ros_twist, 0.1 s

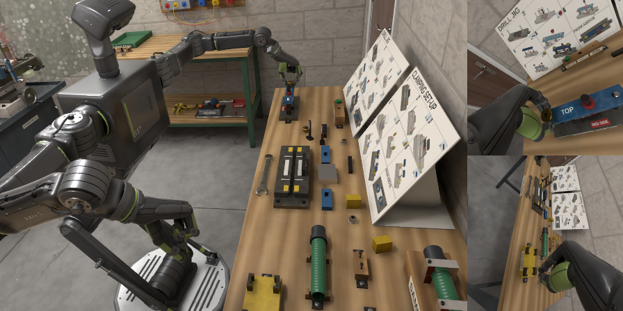R 452 -449 202, 35 -20 -91, 40 91 -4, 0, tips 14 37 123, 19 48 125, 6 44 68, -10 41 60, -22 40 55. L 422 601 98, -1 -1 -100, -93 -37 1, 22, tips 17 -29 123, 24 -65 124, 6 -66 124, -10 -40 62, -21 -39 56. Base. Camera 748 -837 703, -34 77 -54, 94 33 -12

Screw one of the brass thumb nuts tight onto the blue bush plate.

right_twist: {linear: {x: 0.000, y: 0.000, z: 0.000}, angular: {x: 0.00, y: 0.00, z: 0.00}}
right_gripper: {position: 0.000}
right_thumb: {thumb_x: 0.000, thumb_y: 0.000, thumb_z: 0.000}
right_index: {index_x: 0.000, index_y: 0.000, index_z: 0.000}
right_middle: {middle_x: 0.000, middle_y: 0.000, middle_z: 0.000}
right_ring: {ring_x: 0.000, ring_y: 0.000, ring_z: 0.000}
right_little: {little_x: 0.000, little_y: 0.000, little_z: 0.000}
left_twist: {linear: {x: 0.000, y: 0.000, z: 0.000}, angular: {x: -0.01, y: 0.00, z: -1.58}}
left_gripper: {position: 0.007}
left_thumb: {thumb_x: 0.000, thumb_y: 0.000, thumb_z: 0.000}
left_index: {index_x: 0.000, index_y: 0.000, index_z: 0.000}
left_middle: {middle_x: 0.000, middle_y: 0.000, middle_z: 0.000}
left_ring: {ring_x: 0.001, ring_y: 0.000, ring_z: -0.018}
left_little: {little_x: -0.004, little_y: 0.005, little_z: -0.010}
cmd_vel: {linear: {x: 0.000, y: 0.000}, angular: {z: 0.00}}
